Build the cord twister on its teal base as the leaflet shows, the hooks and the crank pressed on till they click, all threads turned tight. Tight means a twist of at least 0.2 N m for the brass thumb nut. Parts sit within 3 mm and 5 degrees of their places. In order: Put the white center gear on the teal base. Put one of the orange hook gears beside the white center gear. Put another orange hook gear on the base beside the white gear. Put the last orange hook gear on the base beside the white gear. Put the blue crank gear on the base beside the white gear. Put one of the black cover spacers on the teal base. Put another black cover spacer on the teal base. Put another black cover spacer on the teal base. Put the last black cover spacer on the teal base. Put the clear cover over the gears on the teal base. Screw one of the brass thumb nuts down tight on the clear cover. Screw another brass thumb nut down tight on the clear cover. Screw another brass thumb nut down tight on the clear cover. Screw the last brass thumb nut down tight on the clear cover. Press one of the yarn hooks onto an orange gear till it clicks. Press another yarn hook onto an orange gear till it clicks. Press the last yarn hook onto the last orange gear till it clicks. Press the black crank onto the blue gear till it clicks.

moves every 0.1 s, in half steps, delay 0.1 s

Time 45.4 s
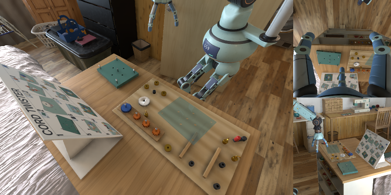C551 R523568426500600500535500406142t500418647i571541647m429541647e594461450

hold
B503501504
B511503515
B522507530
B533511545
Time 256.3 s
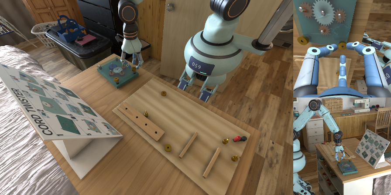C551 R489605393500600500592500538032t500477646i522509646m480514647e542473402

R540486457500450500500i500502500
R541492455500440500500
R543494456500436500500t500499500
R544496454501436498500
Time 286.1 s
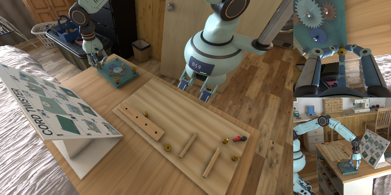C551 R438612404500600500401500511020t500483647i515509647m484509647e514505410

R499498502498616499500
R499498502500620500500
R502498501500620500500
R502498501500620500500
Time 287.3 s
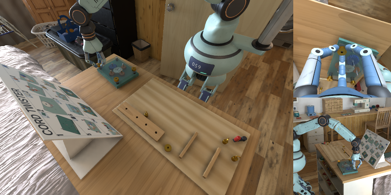C551 R438612404500600500590500544021t500482647i516509647m484510647e514505410

Rt500494499i504504499m495502499
R500500500i504503499m497502500
Rt500498500i502501500m498501500
R500500500500472500500
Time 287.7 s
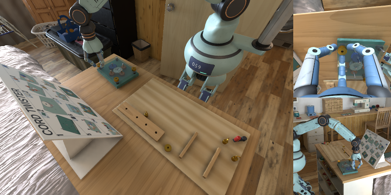C551 R438611404500600500597500526031t500476646i520512647m480512647e514505410

R500500500500426500500
R500500500500394500500
R500500500502382501500
R500500500502382501500
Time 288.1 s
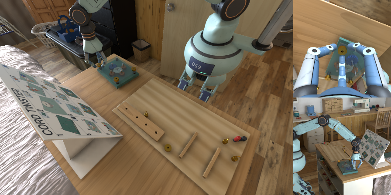C551 R438611404500600500566500575032t500476647i521512647m479512647e514505410

R500500500500382500500
R499500502500382500500
R499500502500380500500
R500500500502382501500
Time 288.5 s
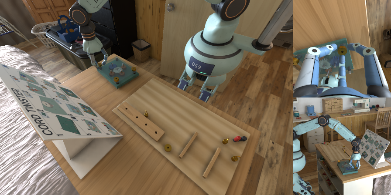C551 R438611404500600500483500598032t500476647i521512647m479512647e514505410

R500500500502382501500
R500500500500382500500
R500500500500382500500
R500500500500384500500
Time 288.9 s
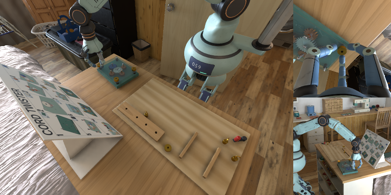C551 R438611404500600500417500557032t500476647i521512647m479512647e514505410

R500500500502384501500
R500500500502382501500
R501500498501380498500
R500500500501382498500
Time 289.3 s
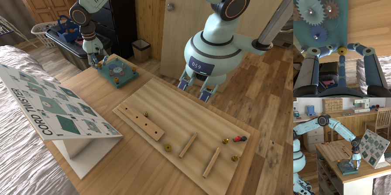C551 R438611404500600500408500461032t500476647i521512647m479512647e514505410

R500500500502382501500
R500500500502382501500
R500500500500382500500
R500500500500380500500
